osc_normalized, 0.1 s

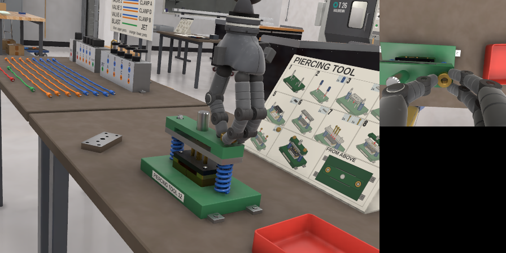R 814 -345 150, 0 0 -100, 14 -99 0, 17, tips 0 -20 176, 15 20 177, -15 19 178. Base. Camera 427 -1002 360, 41 87 -27, 91 -40 10

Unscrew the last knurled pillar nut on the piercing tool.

[0.001, -0.004, 0.001, -0.012, 0.000, 0.231, 0.77, 0.000, -0.013, 0.000, 0.000, 0.013, 0.000, 0.000, 0.013, 0.000, 0.000, 0.000, 0.000]
